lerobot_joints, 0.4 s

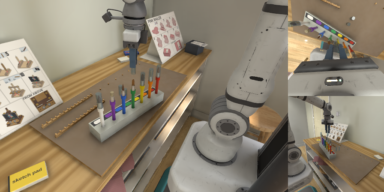R joints -6 -7 114 0 73 -17, 413 34 240, 0 -1 -100, 39 -92 1, 18. Torso joints 345. Base. Camera 111 499 502, 38 -71 -59, -86 -50 5
{"j1.pos": -5.6, "j2.pos": -6.9, "j3.pos": 114.0, "j4.pos": -0.4, "j5.pos": 72.7, "j6.pos": -17.2, "grip.pos": 16, "t1.pos": 344.6, "forward.pos": 0.0, "left.pos": 0.0, "turn_left.pos": 0.0}

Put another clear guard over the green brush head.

{"j1.pos": -10.1, "j2.pos": -8.9, "j3.pos": 115.7, "j4.pos": 0.0, "j5.pos": 73.3, "j6.pos": -12.8, "grip.pos": 14, "t1.pos": 344.7, "forward.pos": 0.1, "left.pos": 0.0, "turn_left.pos": 0.0}
